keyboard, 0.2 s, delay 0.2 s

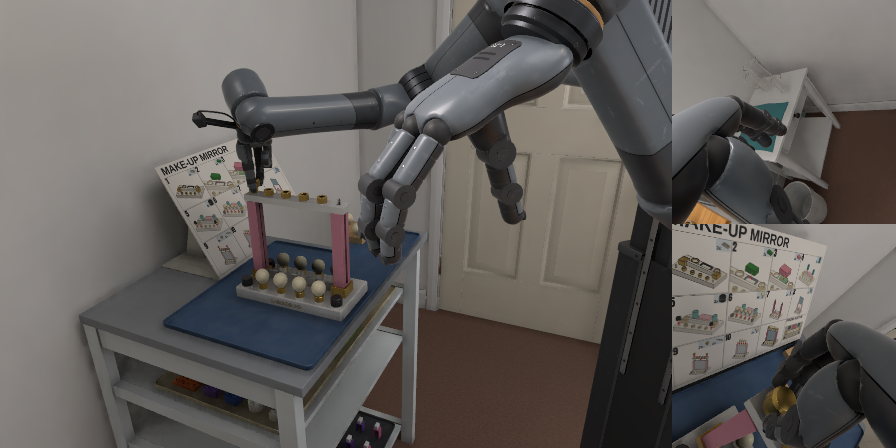R -187 311 998, 0 100 0, -4 0 100, 23, tips 17 27 123, 25 68 125, 6 66 124, -14 43 56. L 80 147 355, 0 100 0, 96 0 28, 96, tips 17 13 122, 29 -106 123, 6 -107 125, -18 -107 121. Camera 1346, -2 38 92, 100 4 0

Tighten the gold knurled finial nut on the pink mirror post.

R> w1 z6 ring 0 0 3
